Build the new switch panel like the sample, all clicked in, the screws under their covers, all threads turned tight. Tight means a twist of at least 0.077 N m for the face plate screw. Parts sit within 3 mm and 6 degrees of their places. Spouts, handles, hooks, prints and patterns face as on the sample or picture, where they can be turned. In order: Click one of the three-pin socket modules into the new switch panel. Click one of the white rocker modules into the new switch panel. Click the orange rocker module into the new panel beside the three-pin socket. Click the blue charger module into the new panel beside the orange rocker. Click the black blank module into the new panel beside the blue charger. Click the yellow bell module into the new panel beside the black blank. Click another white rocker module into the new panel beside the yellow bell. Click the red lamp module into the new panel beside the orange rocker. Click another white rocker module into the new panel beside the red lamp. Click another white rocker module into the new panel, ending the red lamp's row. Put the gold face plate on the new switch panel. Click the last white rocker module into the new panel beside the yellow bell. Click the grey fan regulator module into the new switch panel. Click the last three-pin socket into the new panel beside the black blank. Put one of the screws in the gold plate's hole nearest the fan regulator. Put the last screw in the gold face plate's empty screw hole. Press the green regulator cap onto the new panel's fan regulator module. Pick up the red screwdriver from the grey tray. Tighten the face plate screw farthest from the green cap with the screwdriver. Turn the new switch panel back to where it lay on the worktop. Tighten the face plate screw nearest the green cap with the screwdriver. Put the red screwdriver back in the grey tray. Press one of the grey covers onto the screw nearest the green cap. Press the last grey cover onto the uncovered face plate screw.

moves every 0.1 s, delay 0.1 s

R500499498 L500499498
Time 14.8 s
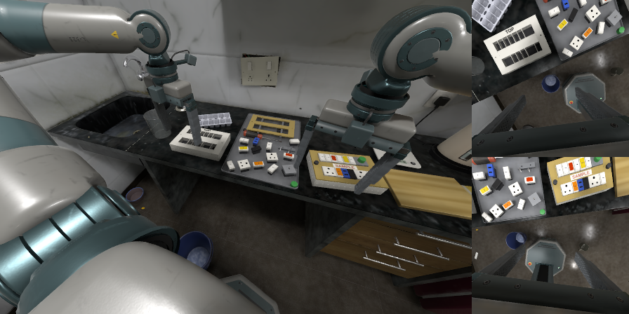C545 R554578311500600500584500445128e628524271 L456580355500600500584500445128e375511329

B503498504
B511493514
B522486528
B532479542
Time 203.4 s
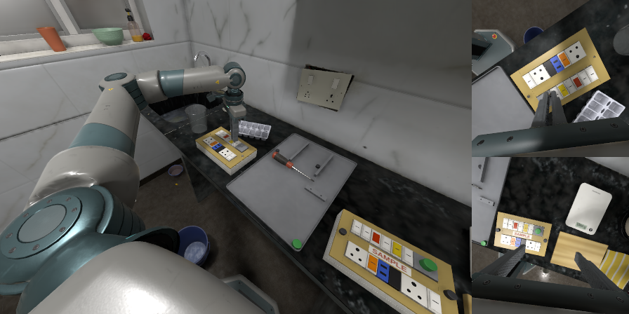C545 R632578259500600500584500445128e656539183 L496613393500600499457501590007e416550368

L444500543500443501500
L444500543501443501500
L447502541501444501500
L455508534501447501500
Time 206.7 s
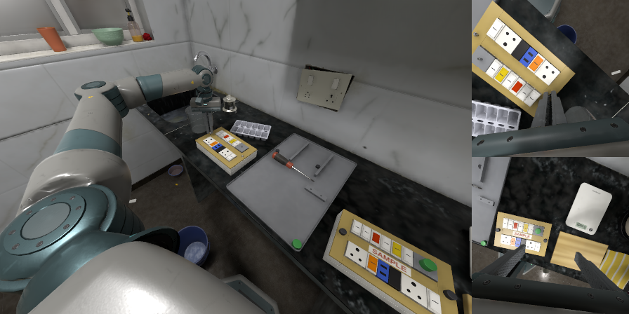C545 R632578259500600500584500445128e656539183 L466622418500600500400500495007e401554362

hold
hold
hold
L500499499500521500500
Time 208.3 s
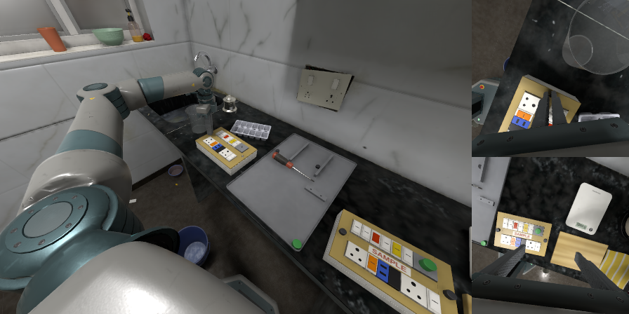C545 R632578259500600500584500445128e657539183 L467624418500600500530500596007e402555362

L500499500500567500500
L500499500500567500500
L500499500500567500500e503498502
L500499500500567500500
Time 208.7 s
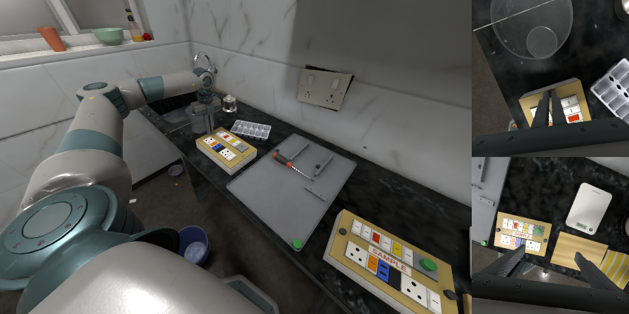C545 R632577259500600500584500445128e657539183 L467624418500600500588500548007e402555362

L500499500500564500500
L500499500500546500500
L500499500500525500500
hold
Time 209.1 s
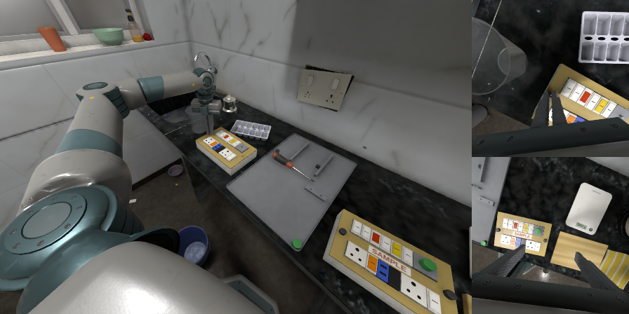C545 R632578259500600500584500445128e657539183 L466624418500600500598500479007e402554362

hold
hold
hold
hold
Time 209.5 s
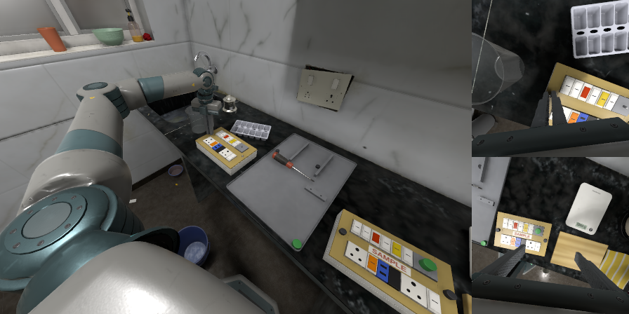C545 R632578259500600500584500445128e657539183 L466624418500600500596500470007e402555362

L500498500
hold
L500498500500500500510
hold
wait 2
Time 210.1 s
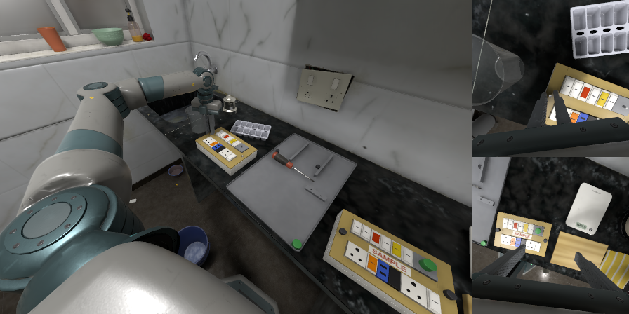C545 R632578259500600500584500445128e656539183 L467624418500600500595500470017e402554362

L500497498
L501485496
L505474490500500500522
L515474475
L525483459
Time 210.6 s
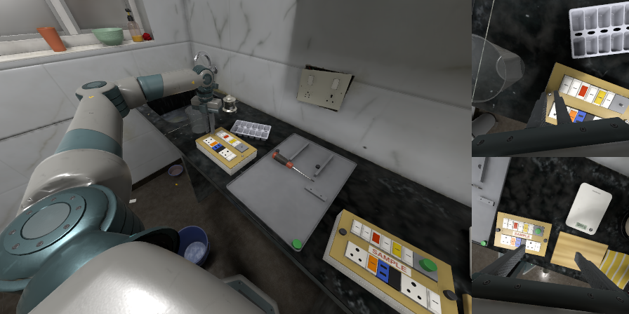C545 R632578259500600500584500445128e656539183 L467622417500600500596500470018e402553362

L532493446500500500500
L535497442e503497501
L536499440
L536499440
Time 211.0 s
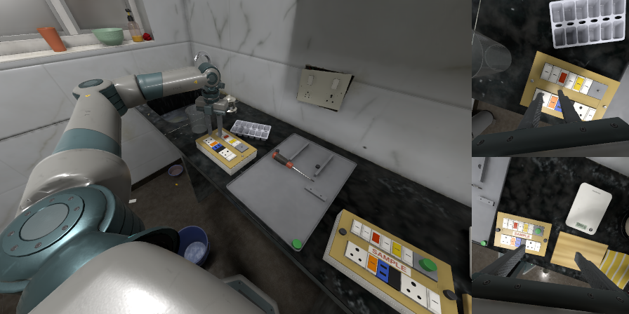C545 R632578259500600500584500445128e656539183 L475616405499600500595501470039e401552362

L536499440
L537499440
L536499440
L536500440e531499513
